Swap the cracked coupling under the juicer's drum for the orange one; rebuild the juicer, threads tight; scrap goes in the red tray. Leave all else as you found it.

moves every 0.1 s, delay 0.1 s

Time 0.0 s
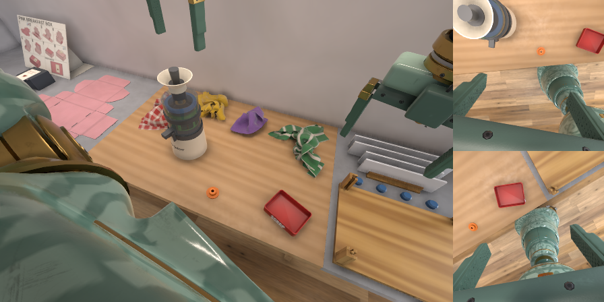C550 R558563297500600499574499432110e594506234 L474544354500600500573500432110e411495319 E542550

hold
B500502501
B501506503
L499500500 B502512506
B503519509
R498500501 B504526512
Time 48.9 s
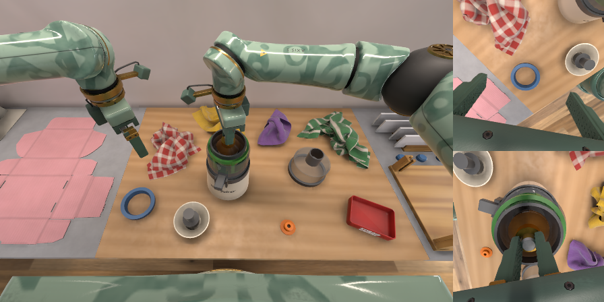C555 R498607332500600500475500597019e566546308 L440600326500600500558500419110e380535287 E500554

R500499501501444500500
R500499501501443500500
R499499501501444500500
R499499501501444500500
R499499501501444501500
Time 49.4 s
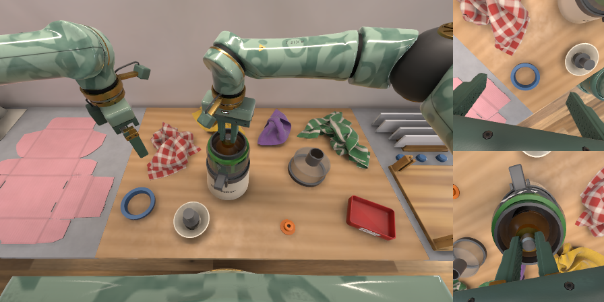C555 R498607331500600499402501520019e565540308 L440599326500600500558500419110e380535287 E500554

R498499501501444501500
R498499501501443501500
R498499501501444501500
R497499501501443501500
R497499501501443501500
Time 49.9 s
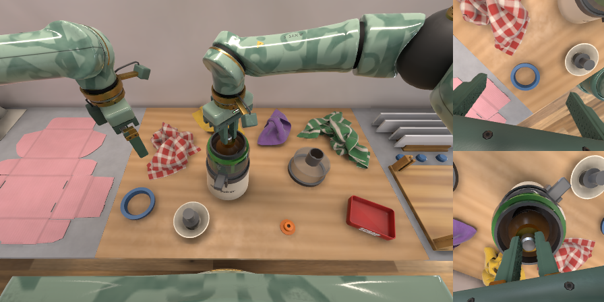C555 R498607331501600499424500435019e564534308 L440599326500600500558500419110e380535287 E500554

R497499501501443501500
R496499501501444501500
R496499500500444501500
R496499500500444501500
R496499500500444501500
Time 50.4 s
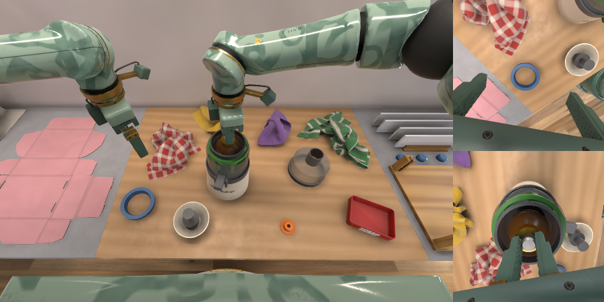C555 R498607332501600500516500401019e563530308 L440599326500600500558500419110e380535287 E500554

R496499499500444501500
R496499499500444501500
R496499499500443501500
R496499499500444501500
R497499498500444501500
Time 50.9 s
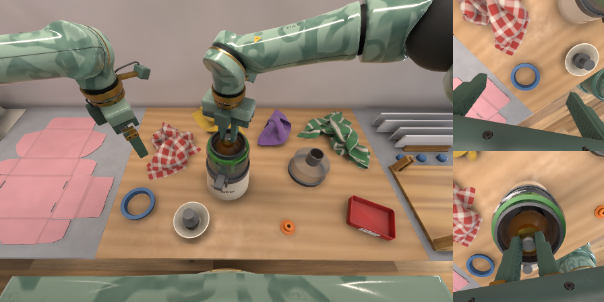C555 R498607332501600500596499471019e562527307 L440599326500600500558500419110e380535286 E500554

R497499498500443501500
R497498498500447501500
R497499498500466501500
R498499498500487501500
hold
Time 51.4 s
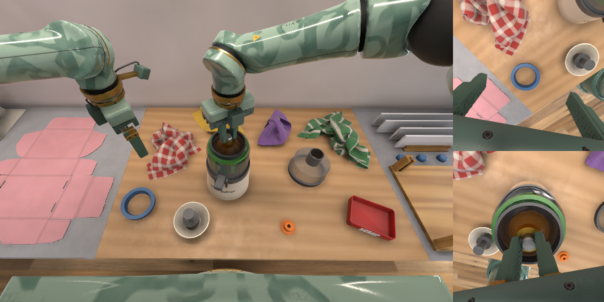C555 R498606332501600500587500549019e561525307 L440599326500600500558500419110e380535286 E500554

hold
R498499499500500501513
hold
R499499499
hold
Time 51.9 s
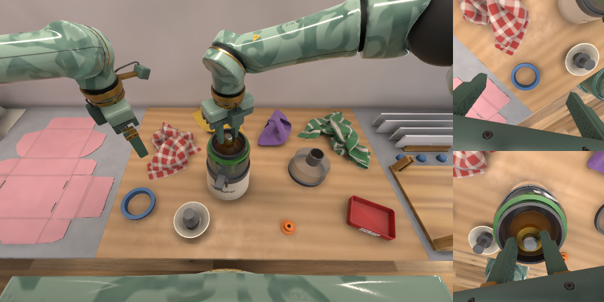C555 R498606332500600500587500549032e561526307 L440599326500600500558500419110e380535287 E500554

R500499499500504500500
R500500499500523500500
R500500499500543500500e502506501
R500500500500554500500
R501499500500555500500
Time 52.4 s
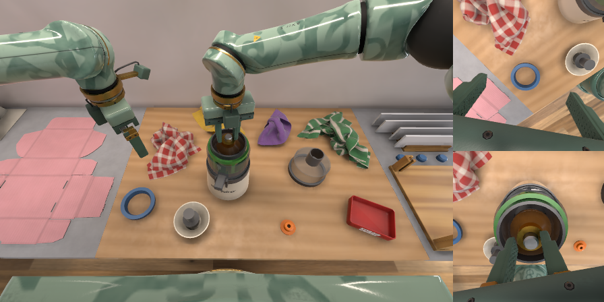C555 R498606332500600500599500511032e562526307 L440599326500600500558500419110e380535287 E500554

R500499500500556500500
R500500499500555500500
R500500499500555500500
R501500499500556501500
R500499500500555501500
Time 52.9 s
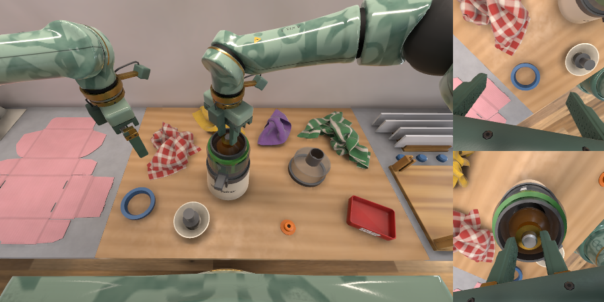C555 R498606332501600500563500422032e563529307 L440599326500600500558500419110e380535287 E500554

R500500499500556500500
R500500500500556500500
R500499499500556500500
R501499500500556500500
R501500499500556500500
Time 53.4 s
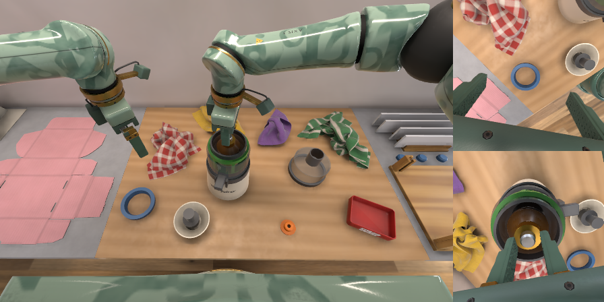C555 R498606332500600500478500403032e564532308 L440599326500600500558500419110e380535286 E500554

R500500500500555500500
R500500500500556500500e504511500
R500500500500556500500
R501500499500556500500
R500500499500555500500
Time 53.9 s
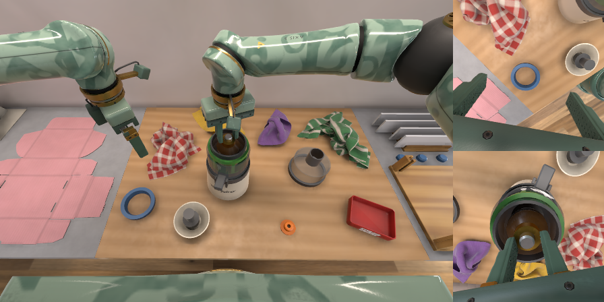C555 R498606332500600500403500476032e565536308 L440599326500600500558500419110e380535286 E500554

R500499499500556500500
R500500499500556500500
R500500500500556500500
R500500500500556500500
R501499500500555500500
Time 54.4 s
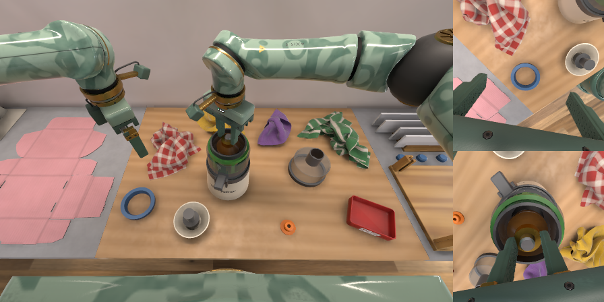C555 R498606332500600500428500569032e566541308 L440599326500600500558500419110e380535287 E500554

R501499499500555500500
R501500499500552500500
R500500499500533500500
R500500500500513500500
hold
